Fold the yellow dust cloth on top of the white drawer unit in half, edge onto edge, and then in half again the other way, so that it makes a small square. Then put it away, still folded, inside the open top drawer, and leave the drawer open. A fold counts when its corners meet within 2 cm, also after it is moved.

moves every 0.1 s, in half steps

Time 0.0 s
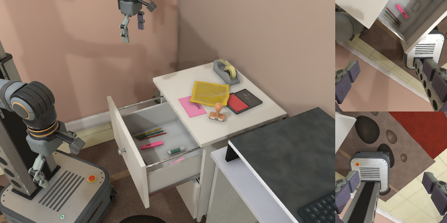C543 R431656363500600500459500409106e356601396 L467635506500600500459500409106e418551564

R498502498 L498502498500500500460
L506498499500500500460
L520496499500498500460
L542490500500496500500
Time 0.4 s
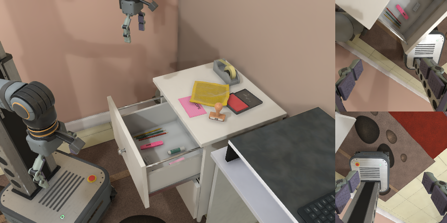C543 R431656363500600500459500409106e356601396 L469634506500600500460500409093e418552564

L563486499500494498460
L583482499500494498460
L601478498502492498468
L613474499502490500500
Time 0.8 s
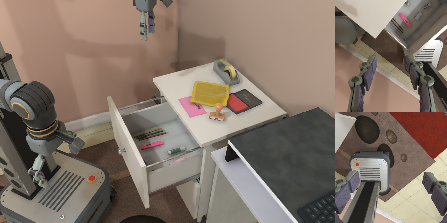C543 R431656363500600500459500409106e356601396 L483631506500600500463500407047e417567556

L621470497502490500500
L625470497502490500500
R498502500 L627470497502490498500
L627470497502490498500
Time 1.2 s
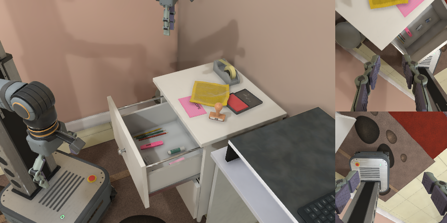C543 R431656363500600500459500409106e356601396 L504626506499600500469499405040e428580539

L625468499502490498500
L623468499502490498500
L621468499502490498500
L611472499501490496500
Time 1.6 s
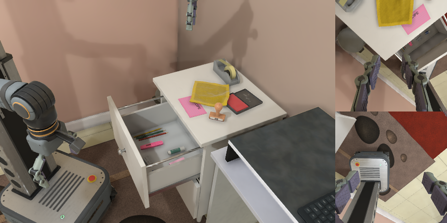C543 R431656363500600500459500409106e356601396 L524622506499600499474499403040e443578522

L597474499501492496500
L577480500501494496500
L557484500
L536490501504496497500
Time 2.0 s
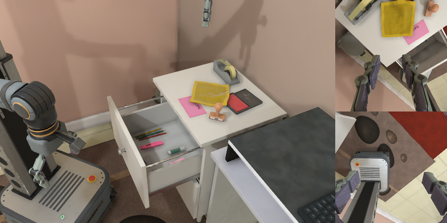C543 R431657363500600500459500409106e356601396 L537618505499600499477499403040e455568511

hold
L506498501502498498500
hold
hold
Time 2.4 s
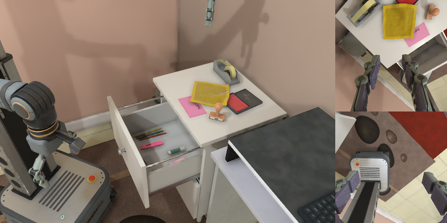C543 R431656363500600500459500409106e356601396 L539618505500600500478500402040e458565509

L496500501
hold
R498508498 L496506501
R498516498e504514497 L496514501e504510497
R498528498e504526497 L496526501e504524497
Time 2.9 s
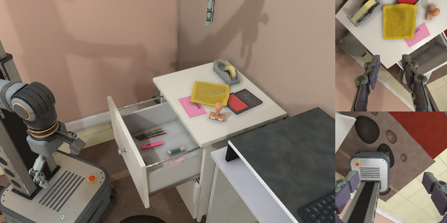C543 R431657363500600500459500409106e356602396 L539619506500600500478500402040e457566509

R498538500e502542498 L496538499e504538497
R498550500e502550498 L498548498e504546497
R498560500e502554498 L498558498e503552495
R498570498e502556498 L498568498e503554495
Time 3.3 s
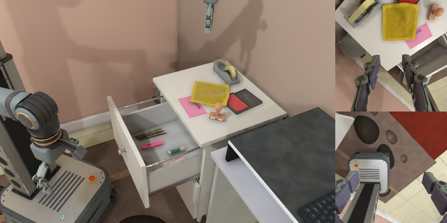C543 R431663363500600500459500409106e356609396 L539625506500600500478500402040e457573509

R498570498e504556497 L496568499e503554495
R498564498e504556497 L496564499e501554496
R498558500e502556500 L496558501e502552498
R498558500e502556500 L496556501e504552497
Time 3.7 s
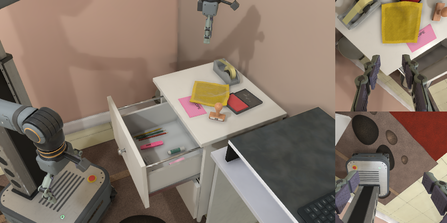C543 R431675363500600500459500409106e356618396 L539637506500600500478500402040e457583509

R498556500e502556500 L496552501e504552497
R498556500e502556498 L496554499e504552497
R498558498e502556498 L498556498e503552495
R498556498e502556498 L498556498e503552495
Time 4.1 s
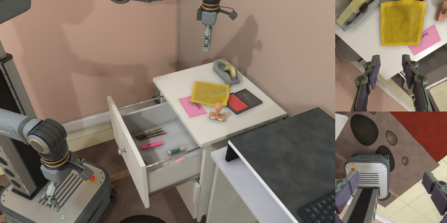C543 R431684363500600500459500409106e356628396 L539646506500600500478500402040e457592509

R498558498e502556498 L498556498e503552495
R498558500e504556497 L496556499e502552498
R498556500e504554499 L496554501e502552498
R498556500e504554499 L496556501e502552498
